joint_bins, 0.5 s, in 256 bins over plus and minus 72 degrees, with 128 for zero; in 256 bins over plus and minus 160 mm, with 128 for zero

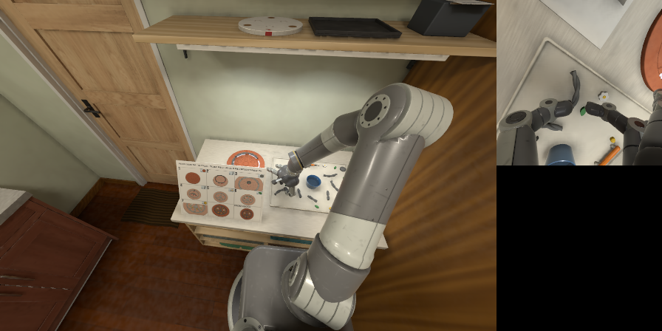R joints 23 34 25 125 -36 20 -8, 527 20 914, 14 8 -99, 86 49 16, 19, tips 0 -23 158, 30 124 157, 0 20 160, -30 124 157. Torso joints 838. Base. Camera 16 164 1702, 63 6 -77, 10 -100 0

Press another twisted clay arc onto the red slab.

122 133 122 127 127 123 133 33 128 128 128 128 128 128 128 128 128 128 128 128 128 128 128 128
